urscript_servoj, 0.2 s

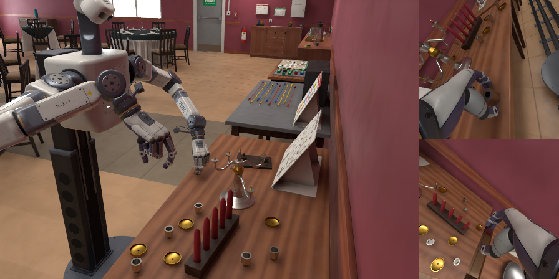R joints 65 80 -46 127 72 -81 45, 470 -330 375, 0 0 -100, 100 1 0, 47, tips 15 16 125, 24 78 125, 6 78 126, -10 41 66, -21 39 60. L joints 7 69 -47 114 71 -32 -30, 364 256 28, 0 0 -100, -50 87 0, 52, tips 15 -13 124, 24 -80 125, 7 -80 125, -10 -41 66, -22 -39 59. Torso joints 721. Base. Camera 842 -1004 769, -29 87 -40, 95 32 2
servoj([1.1292, 1.3882, -0.8112, 2.2236, 1.2486, -1.4162, 0.7815]) # right
rq_move(130) # right
set_thumb([0.015, 0.016, 0.125]) # right
set_index([0.024, 0.078, 0.125]) # right
set_middle([0.006, 0.078, 0.126]) # right
set_ring([-0.010, 0.041, 0.066]) # right
set_little([-0.021, 0.039, 0.060]) # right
servoj([0.1264, 1.2093, -0.8205, 1.9973, 1.2453, -0.5648, -0.5321]) # left
rq_move(117) # left
set_thumb([0.015, -0.013, 0.124]) # left
set_index([0.024, -0.080, 0.125]) # left
set_middle([0.007, -0.080, 0.125]) # left
set_ring([-0.010, -0.041, 0.066]) # left
set_little([-0.022, -0.039, 0.059]) # left
set_torso([0.721])
set_base([0.000, 0.000, 0.0000])

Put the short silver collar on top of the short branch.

rq_move(137) # left
set_thumb([0.015, -0.017, 0.124]) # left
set_index([0.024, -0.075, 0.125]) # left
set_middle([0.007, -0.075, 0.125]) # left
set_ring([-0.010, -0.041, 0.065]) # left
set_little([-0.021, -0.039, 0.059]) # left
set_base([0.000, 0.000, 0.0001])
